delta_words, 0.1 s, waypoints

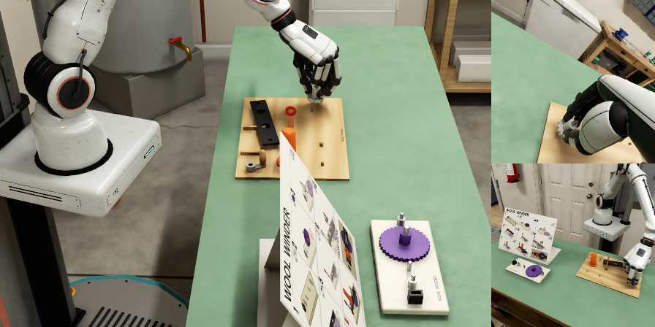R 158 920 1616, 0 100 0, 94 0 -34, 11, tips 21 50 176, 34 82 178, 9 83 178, -14 59 81, -31 59 73. Base. Camera 981, -1 58 81, 100 2 0

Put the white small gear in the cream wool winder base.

R right 6 up 25 near 32 tipaway 0 close 11t501511497i498493498m500495498r500502499l500500500 B501501500
